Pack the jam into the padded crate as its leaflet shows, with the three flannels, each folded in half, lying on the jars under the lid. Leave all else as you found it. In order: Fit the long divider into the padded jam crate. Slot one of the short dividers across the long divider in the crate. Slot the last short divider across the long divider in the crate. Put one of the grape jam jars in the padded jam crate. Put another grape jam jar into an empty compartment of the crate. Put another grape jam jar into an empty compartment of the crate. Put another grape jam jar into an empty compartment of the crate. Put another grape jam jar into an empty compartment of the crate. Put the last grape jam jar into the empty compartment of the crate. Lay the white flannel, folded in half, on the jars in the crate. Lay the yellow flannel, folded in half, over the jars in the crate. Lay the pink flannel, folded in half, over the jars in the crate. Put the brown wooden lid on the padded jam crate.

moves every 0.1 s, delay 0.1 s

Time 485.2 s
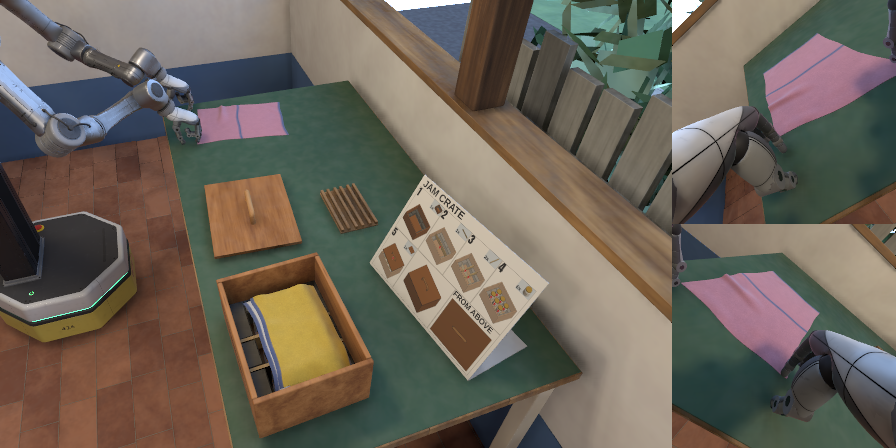C544 R377758632495600498594506534019t515526634i516577636m507547580r489544571e314699546 L358758685495600498406495466019t515474635i516425635m507453580r489456571e253703708

hold
hold
R499498499500501501500 L501494500
R500494499i501494499 L504489500
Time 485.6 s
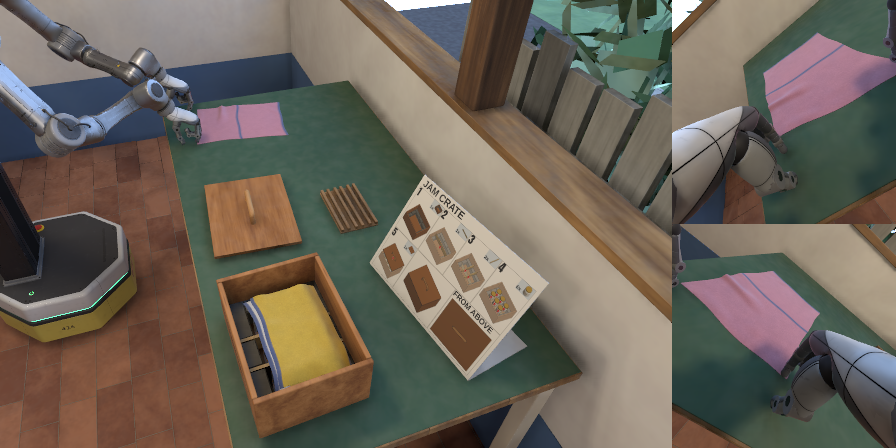C544 R377758632495600498594506534019t515526634i516576636m507547580r489544571e314699546 L358758685495600498406494466018t515474635i517426635m507453580r489456571e253703708

R503491501i501497499 L509488502i499500500
R506491502i500502500 L514492504i499498501
R508494503i499504500 L516496505i500497501
R509497503 L516499506
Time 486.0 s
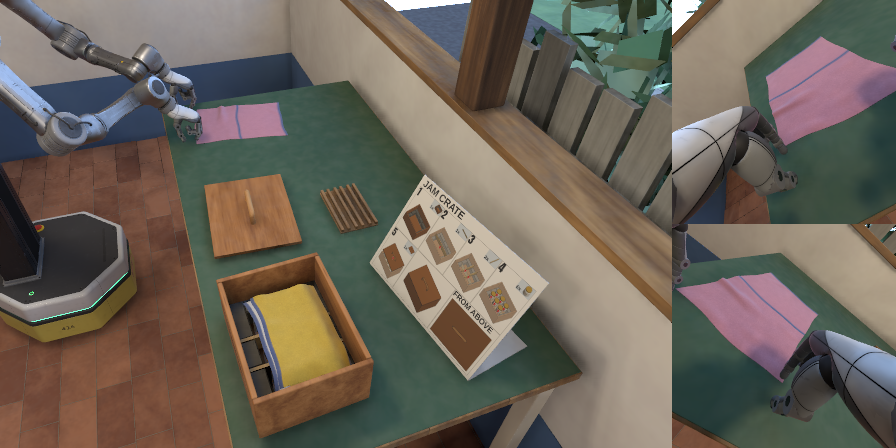C544 R379755632494600498594506534017t515526634i517572635m507547580r489544571e315698546 L362755686494600498406494466018t515473635i516426635m507453580r489456571e257701708

R509498503 L516499506500500500500
R509499502 L516499506
R508500502 L517498505
R507503502 L516499505
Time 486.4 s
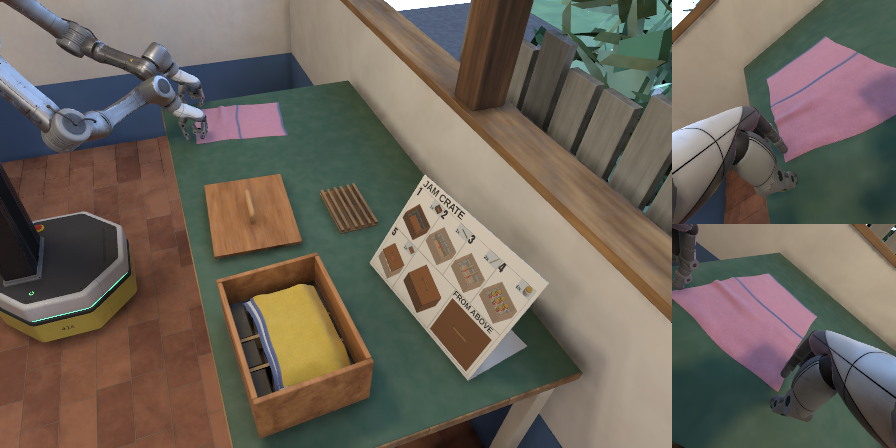C544 R383755633494600498594507534018t515526634i516574635m507547580r489544571e317697549 L370755689494600498406493466019t515473635i517425636m507453580r489456571e263698707

R505505502 L512503505
R502506501 L509507504
R500505501 L505507502
R499503500 L502504500
